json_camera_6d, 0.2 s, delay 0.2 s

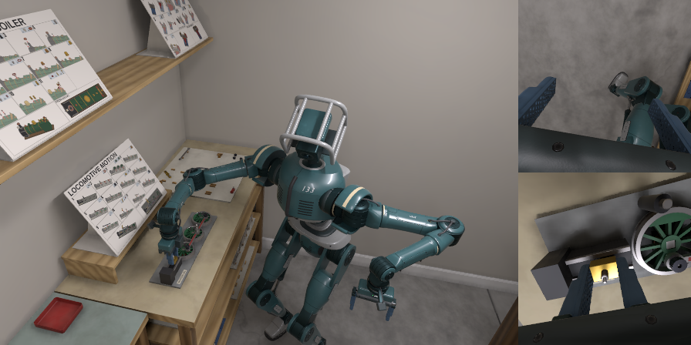R -329 327 1403, -3 83 55, 24 -53 81, 29. L 381 478 1265, -3 84 54, -94 -20 28, 110. Base. Camera 1107, 2 -84 -54
{"right": {"position": [-0.329, 0.327, 1.403], "rotation": [-0.971, -0.159, 0.177, 0.235, -0.531, 0.814], "gripper": 0.029}, "left": {"position": [0.381, 0.478, 1.265], "rotation": [-0.342, 0.499, -0.796, -0.939, -0.204, 0.275], "gripper": 0.110}, "base": [0.000, 0.000, 0.000]}

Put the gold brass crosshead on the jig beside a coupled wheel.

{"right": {"position": [-0.329, 0.335, 1.409], "rotation": [-0.971, -0.159, 0.177, 0.235, -0.531, 0.814], "gripper": 0.016}, "left": {"position": [0.381, 0.478, 1.265], "rotation": [-0.342, 0.499, -0.797, -0.939, -0.204, 0.275], "gripper": 0.110}, "base": [0.000, 0.000, 0.000]}
